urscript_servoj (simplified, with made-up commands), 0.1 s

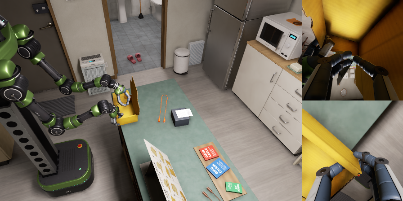R joints 0 10 102 24 -80 131, 585 -190 866, 10 -10 -99, -66 -75 1, 0, tips 0 -7 140, 12 10 143, -12 7 143. L joints -23 23 90 -1 -55 -123, 671 -103 960, 22 -67 -71, 95 31 1, 2, tips 0 9 143, 12 -10 145, -12 -10 145. Torso joints 613. Base. Camera 598 -1238 2064, 17 70 -69, 97 -25 -2
right: servoj([-0.0027, 0.1752, 1.7885, 0.4205, -1.3919, 2.2918])
right: rq_move(255)
right: set_thumb([0.000, -0.007, 0.140])
right: set_index([0.012, 0.010, 0.143])
right: set_middle([-0.012, 0.007, 0.143])
left: servoj([-0.3935, 0.3959, 1.5636, -0.0124, -0.9517, -2.1436])
left: rq_move(250)
left: set_thumb([0.000, 0.009, 0.143])
left: set_index([0.012, -0.010, 0.145])
left: set_middle([-0.012, -0.010, 0.145])
set_torso([0.613])
set_base([0.000, 0.000, 0.0000])

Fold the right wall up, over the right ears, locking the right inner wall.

right: servoj([0.0010, 0.1748, 1.7794, 0.4255, -1.3836, 2.2883])
right: set_thumb([0.000, 0.006, 0.134])
right: set_index([0.012, -0.005, 0.136])
right: set_middle([-0.012, -0.003, 0.139])
left: servoj([-0.4398, 0.4444, 1.4854, -0.0644, -0.9222, -2.0861])
left: rq_move(255)
left: set_thumb([0.000, 0.001, 0.140])
left: set_index([0.012, -0.003, 0.143])
left: set_middle([-0.012, -0.003, 0.143])
set_base([0.000, 0.000, 0.0001])
